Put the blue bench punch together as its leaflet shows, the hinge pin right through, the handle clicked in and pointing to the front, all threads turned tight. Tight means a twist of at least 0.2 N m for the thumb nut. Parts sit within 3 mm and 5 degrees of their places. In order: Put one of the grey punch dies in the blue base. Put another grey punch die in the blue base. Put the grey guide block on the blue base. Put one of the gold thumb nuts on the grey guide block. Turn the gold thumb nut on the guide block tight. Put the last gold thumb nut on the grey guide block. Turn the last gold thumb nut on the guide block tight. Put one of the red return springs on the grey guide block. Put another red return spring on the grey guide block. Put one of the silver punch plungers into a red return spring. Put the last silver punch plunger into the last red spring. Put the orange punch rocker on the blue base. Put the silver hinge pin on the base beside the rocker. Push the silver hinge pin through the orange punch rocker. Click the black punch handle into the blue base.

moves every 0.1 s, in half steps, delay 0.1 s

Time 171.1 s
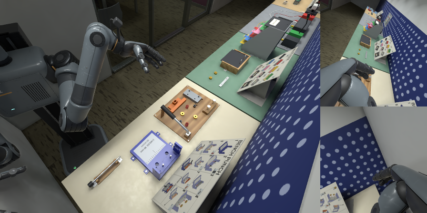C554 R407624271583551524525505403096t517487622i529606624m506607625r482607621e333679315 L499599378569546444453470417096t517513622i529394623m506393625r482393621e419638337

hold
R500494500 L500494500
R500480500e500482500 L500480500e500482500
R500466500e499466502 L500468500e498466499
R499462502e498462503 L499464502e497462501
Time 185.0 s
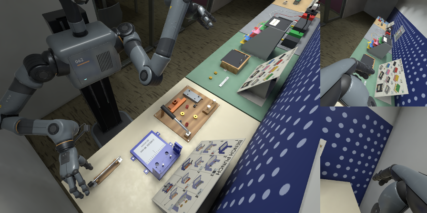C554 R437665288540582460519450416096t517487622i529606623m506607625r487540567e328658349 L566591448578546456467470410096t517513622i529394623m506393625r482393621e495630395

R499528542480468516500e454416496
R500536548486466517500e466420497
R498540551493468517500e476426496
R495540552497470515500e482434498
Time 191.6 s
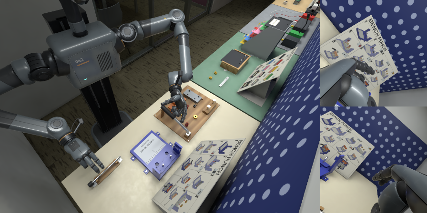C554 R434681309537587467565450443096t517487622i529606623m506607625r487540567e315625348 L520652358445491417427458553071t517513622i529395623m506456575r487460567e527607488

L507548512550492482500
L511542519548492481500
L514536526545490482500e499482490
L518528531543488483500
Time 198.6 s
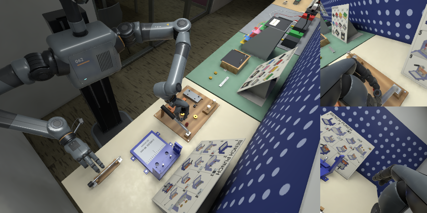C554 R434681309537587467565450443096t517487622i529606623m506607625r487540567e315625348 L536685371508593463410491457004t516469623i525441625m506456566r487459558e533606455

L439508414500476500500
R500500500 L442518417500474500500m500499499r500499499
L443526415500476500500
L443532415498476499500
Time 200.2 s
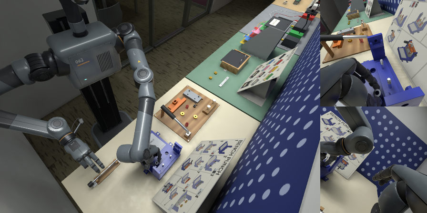C554 R434681309537587467565450443096t517487622i529606623m506607625r487540567e315625348 L503706318525593472445490417004t516469623i525441625m506455564r486458556e486631392

L502508501
L502510501t504490498
L500510500
L498510499
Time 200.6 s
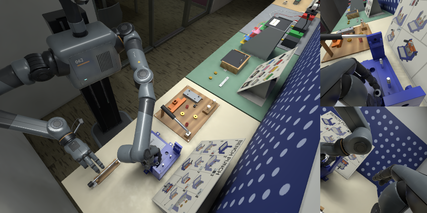C554 R434682309537587467565450443096t517487622i529606623m506607625r487540567e315625348 L503708318525593472444490417004t516469623i525441625m506455564r486458556e486632392

L498506499
L500502500
L502502501
R500500500 L502502504
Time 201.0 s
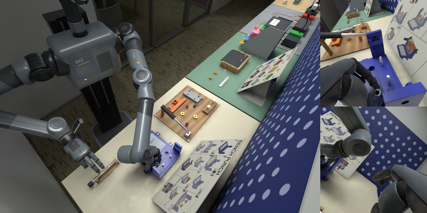C554 R434682309537587467565450443096t517487622i529606623m506607625r487540567e315625348 L503709318525593472444490417005t518469623i525441625m506455564r486458556e485633392

hold
L503502502
hold
Lt501489497
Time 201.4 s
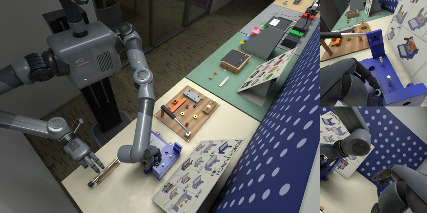C554 R434682309537587467565450443096t517487622i529606623m506607625r487540567e315625348 L503709319525593472444490418005t518469624i525441625m506455564r486458556e486633392

R502500501 L500502500
hold
hold
hold
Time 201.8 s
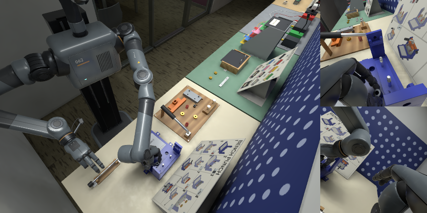C554 R434682309537587467565450443096t517487622i529606623m506607625r487540567e315625348 L503709319525593472444490418005t517469623i525441625m506455564r486458556e486633392

Lt501495498i500505498
Lt501500500i500501500
Lt500501500i500499500
Lt500501500i500498500
Lt500501500i500497500
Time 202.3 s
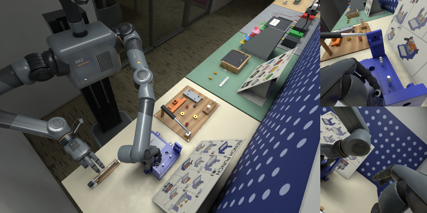C554 R434682309537587467565450443096t517487622i529606623m506607625r487540567e315625348 L503709319525593472444490418007t517471624i525441625m506455564r486458556e486633392

Lt500502500i500496500
Lt500504500i500494501
Lt500503500i500494501
Lt500501500i500494501
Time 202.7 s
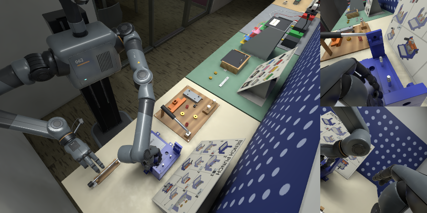C554 R434682309537587467565450443096t517487622i529606623m506607625r487540567e315625348 L503709319525593472444490418010t517474624i525439624m506455564r486458556e486633392

Lt500499500i500494501
hold
hold
L497504501495490489500t500501500i501492500m500501505r500501504
L493506500489482481500i501492500m500500506r500501505
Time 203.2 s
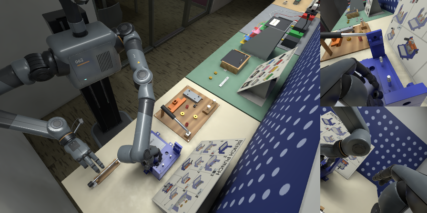C554 R434682309537587467565450443096t517487622i529606623m506607625r487540567e315625348 L503709319525593472444490418012t517474624i525436625m506455564r486458556e486633392

L493506500i501492500m500500506r500500506
L498504499496496495500m500500506r500501506
Lt500497499i500501500m500500505r500501505
Lt500493498i499507499m500500502r500501502
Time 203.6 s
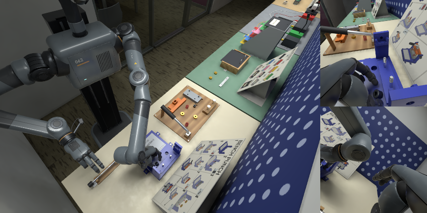C554 R434682309537587467565450443096t517487622i529606623m506607625r487540567e315625348 L502709318536588470450491414015t517474623i526429624m506456572r487459564e482634391

Lt500489498i499511498m500500497r500500497
L498504499r500500497
R498500499 L498504499t500493499m500500497r500500497
L500506500502500501500t499509502i501494502m500500504r500500504
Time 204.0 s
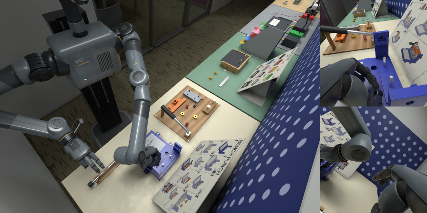C554 R434682309537587467565450443096t517487622i529606623m506607625r487540567e315625348 L502710318536588469450490414004t518467622i525438623m506456571r487459563e481634391

Lt498512502i500493503
R503500499 Lt498513502i501493502r500500504
Lt498511501
hold
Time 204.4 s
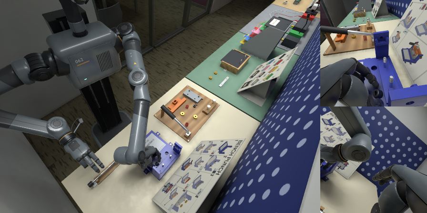C554 R434681309537587467565450443096t517487622i529606623m506607625r487540567e315625348 L502709318536588470451491414014t517476624i525435624m506456574r487460567e480634390

L501502498t498505500i500494501
Lt498503500
Lt499499500
Lt500496500i500496501
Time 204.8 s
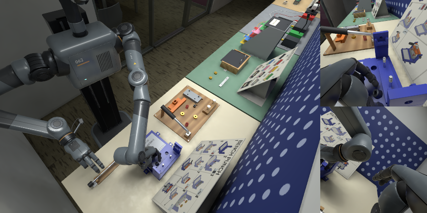C554 R434682309537587467565450443096t517487622i529606623m506607625r487540567e315625348 L502709318536589470451491414021t516481624i525432625m506456575r487460567e480634390

Lt501494500
L502502501t501496500i500495501
L502502501496494502500
L502502504494490506500
Lt500501500
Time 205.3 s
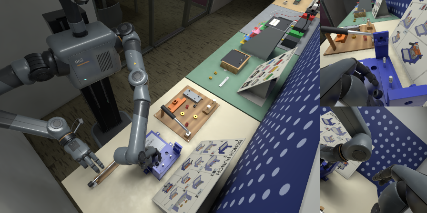C554 R434682309537587467565450443096t517487622i529606623m506607625r487540567e315625348 L502709318536588470452490413017t517476624i526430625m506456575r487460567e481634390

hold
L500504500499498502500
hold
hold
